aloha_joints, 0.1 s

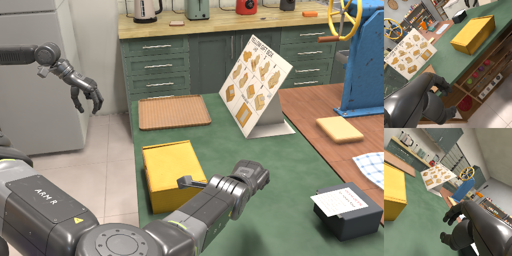R joints 52 81 -71 101 88 -8 -9, 512 -380 122, 44 15 -89, 81 35 46, 22, tips 15 28 124, 24 65 125, 6 66 125, -10 40 66, -21 39 60. L joints 72 73 -76 111 88 -52 -9, 439 274 139, 0 0 -100, -71 71 0, 30, tips 15 -24 124, 24 -69 125, 6 -69 126, -10 -40 66, -21 -39 60. Torso joints 346. Base. Camera -41 -816 688, 58 66 -49, 74 -67 -3
[1.249, 1.266, -1.319, 1.945, 1.542, -0.905, -0.150, 0.31, 0.015, -0.024, 0.124, 0.024, -0.069, 0.125, 0.006, -0.069, 0.126, -0.010, -0.040, 0.066, -0.021, -0.039, 0.060, 0.916, 1.417, -1.242, 1.769, 1.530, -0.140, -0.163, 0.23, 0.015, 0.028, 0.124, 0.024, 0.065, 0.125, 0.006, 0.066, 0.125, -0.010, 0.040, 0.066, -0.021, 0.039, 0.060, 0.346, 0.000, 0.000, 0.000]

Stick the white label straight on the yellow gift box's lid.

[1.249, 1.265, -1.319, 1.945, 1.541, -0.905, -0.150, 0.32, 0.015, -0.024, 0.124, 0.024, -0.070, 0.126, 0.006, -0.069, 0.126, -0.010, -0.041, 0.066, -0.021, -0.039, 0.060, 0.849, 1.395, -1.244, 1.676, 1.489, 0.070, -0.086, 0.23, 0.015, 0.028, 0.125, 0.024, 0.066, 0.125, 0.006, 0.066, 0.125, -0.010, 0.040, 0.067, -0.021, 0.040, 0.060, 0.346, 0.000, 0.000, 0.000]
